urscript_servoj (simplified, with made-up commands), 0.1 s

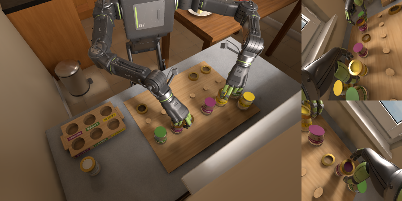R joints 85 13 -78 58 77 -59 6, 653 -3 967, 0 0 -100, 78 63 0, 69, tips 15 5 124, 24 89 125, 6 89 125, -10 40 63, -21 39 57. L joints 82 57 -77 88 93 -59 -13, 563 265 968, 0 -1 -100, -75 66 -1, 69, tips 15 -5 124, 24 -89 126, 6 -88 125, -10 -40 63, -22 -39 56. Torso joints 398. Base. Camera 979 -170 1650, -55 9 -83, 22 97 -4
right: servoj([1.4886, 0.2248, -1.3682, 1.0110, 1.3378, -1.0330, 0.1054])
right: rq_move(72)
right: set_thumb([0.015, 0.005, 0.124])
right: set_index([0.024, 0.089, 0.125])
right: set_middle([0.006, 0.089, 0.125])
right: set_ring([-0.010, 0.040, 0.063])
right: set_little([-0.021, 0.039, 0.057])
left: servoj([1.4381, 0.9944, -1.3500, 1.5352, 1.6288, -1.0356, -0.2191])
left: rq_move(72)
left: set_thumb([0.015, -0.005, 0.124])
left: set_index([0.024, -0.089, 0.126])
left: set_middle([0.006, -0.088, 0.125])
left: set_ring([-0.010, -0.040, 0.063])
left: set_little([-0.022, -0.039, 0.056])
set_torso([0.398])
set_base([0.000, 0.000, 0.0000])

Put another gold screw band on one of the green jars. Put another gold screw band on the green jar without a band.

right: servoj([1.5011, 0.3296, -1.3579, 1.1810, 1.3264, -1.0764, 0.1764])
right: rq_move(70)
right: set_thumb([0.015, 0.004, 0.124])
right: set_index([0.024, 0.090, 0.125])
right: set_ring([-0.010, 0.041, 0.065])
right: set_little([-0.021, 0.039, 0.059])
left: servoj([1.4504, 1.0511, -1.3365, 1.6603, 1.6231, -1.0583, -0.1608])
left: rq_move(70)
left: set_thumb([0.015, -0.004, 0.124])
left: set_index([0.023, -0.090, 0.126])
left: set_middle([0.006, -0.089, 0.125])
left: set_ring([-0.010, -0.040, 0.065])
left: set_little([-0.021, -0.039, 0.058])
set_base([0.000, 0.000, 0.0002])
